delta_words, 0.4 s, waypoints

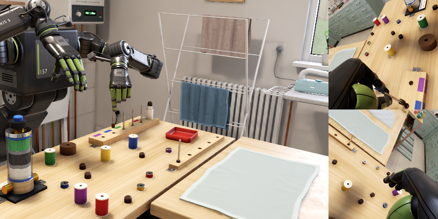R -267 235 1090, 0 100 0, 85 0 -53, 96, tips 15 -12 123, 21 106 124, 4 106 125, -13 107 122, -28 104 102. L -154 358 1301, 0 100 -7, -16 7 98, 0, tips 15 -40 125, 16 -56 126, 6 -44 68, -10 -41 60, -21 -40 55. Base. Camera 476, 2 26 96, 100 -6 0

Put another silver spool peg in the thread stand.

R right 0 L down 14 away 4 open 1t501494499i501506498m500500500r500500500l501500500 B500500500
